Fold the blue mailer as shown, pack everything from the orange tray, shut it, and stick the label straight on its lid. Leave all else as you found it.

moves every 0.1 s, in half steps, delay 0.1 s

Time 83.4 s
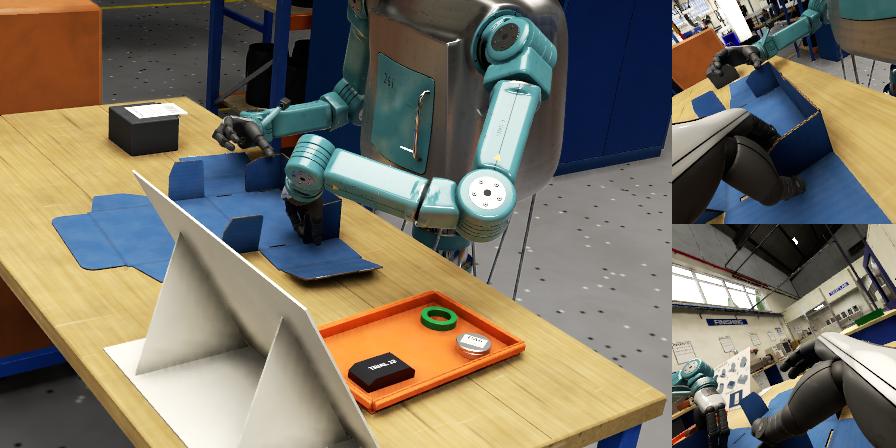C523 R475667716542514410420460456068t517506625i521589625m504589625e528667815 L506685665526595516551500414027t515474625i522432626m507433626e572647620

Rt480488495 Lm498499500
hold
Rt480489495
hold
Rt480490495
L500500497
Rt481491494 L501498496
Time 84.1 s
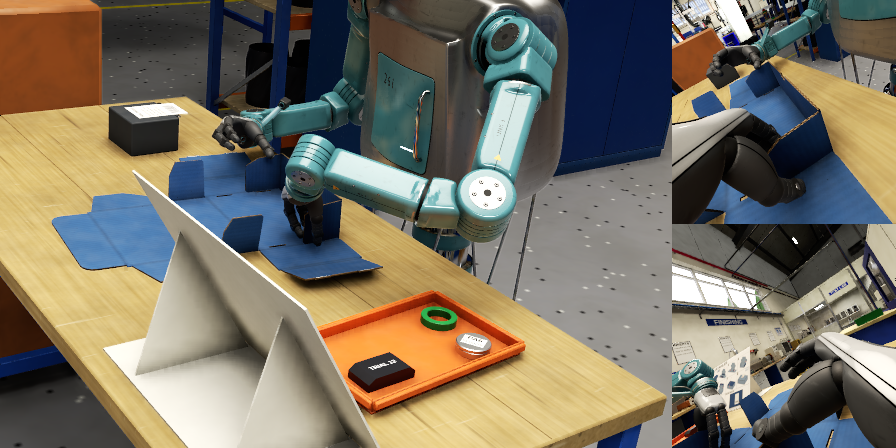C523 R475666716542513410420460456068t516506624i521589625m504589625e528667815 L506685665526595516551500414028t515475625i522432626m504432626e572647620

Rt482490494 L501496496
Rt485488495 L501496496
L497492495
Rt487488495 L487486491
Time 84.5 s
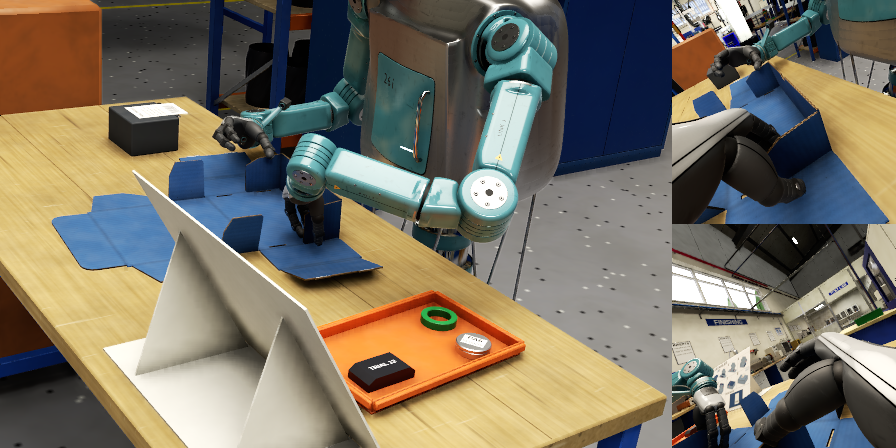C523 R475667716542513410420460456068t516506623i521589625m504589625e528667815 L507685664526595516551500414028t515475625i522432626m504432626e572647619

Rt489487496 L475474486
Rt494486496 L465460480
Rt491487497 L463448475
Rt492488497 L467436474501500498500
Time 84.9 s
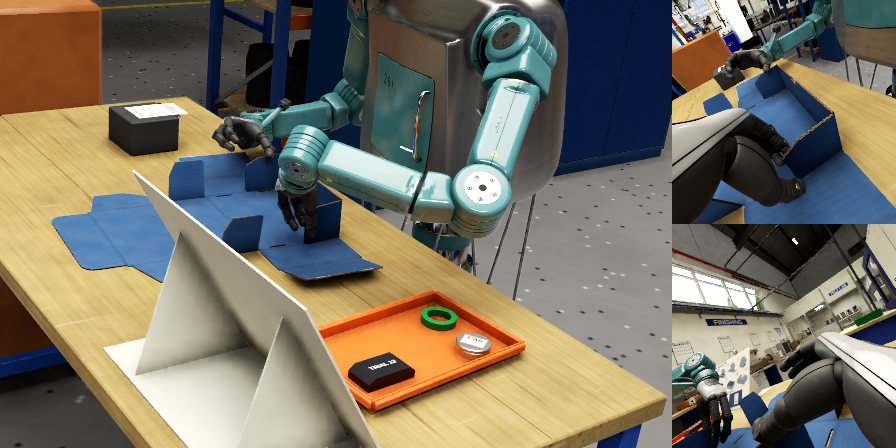C523 R475667716542514410420460456069t519506623i521589625m504589625e528667814 L502679661526595516551500414028t515475625i522432626m504432626e568645619

Rt489489497 L465440470507498495500
L454458465519496490500
L442478457527494487500
L437488453532494485500
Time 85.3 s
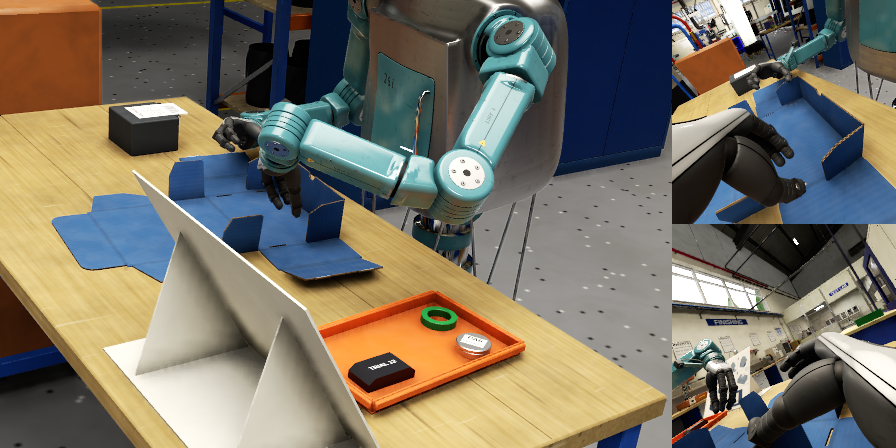C523 R475667716542514410420459456071t523503622i521589625m504589625e528667814 L495668655529593522552504415028t515475625i522432626m504432626e559639618

Rt487490497 L445492460527494487500
Rt488488497 L458496472521496489500
Rt486488497 L475498483511496494500
Rt487490498 L488500492505498497500
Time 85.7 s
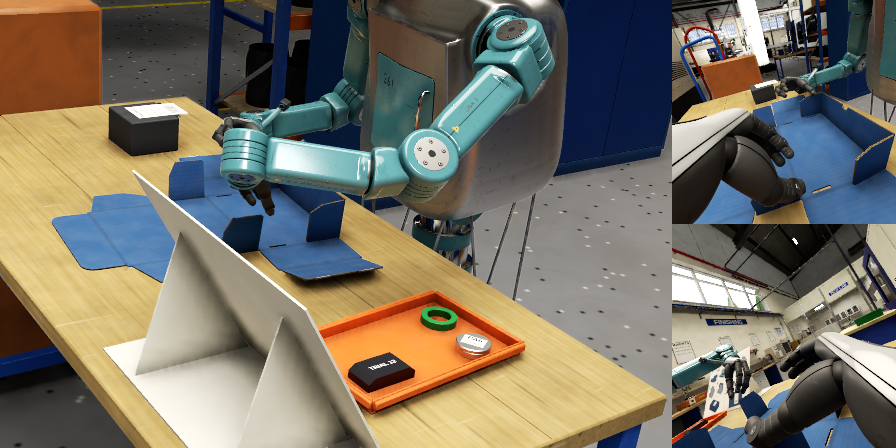C523 R475667716542514410420460456072t525502621i521589625m504589625e528667815 L484665647537584541556516419028t515475625i522432626m504432626e545634624

Rt484491498 L497502497
Rt485491498
hold
Rt484490498
